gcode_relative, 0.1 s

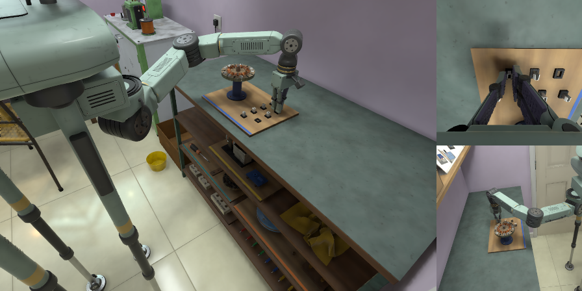R 778 -110 42, 0 0 -100, -100 6 0, 12. Base. Camera 103 -601 545, 45 59 -67, 80 -60 0

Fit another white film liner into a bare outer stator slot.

G91 G1 X-0.1 Y0.0 Z7.0 A0.0 B0.0 C0.0 S9.1
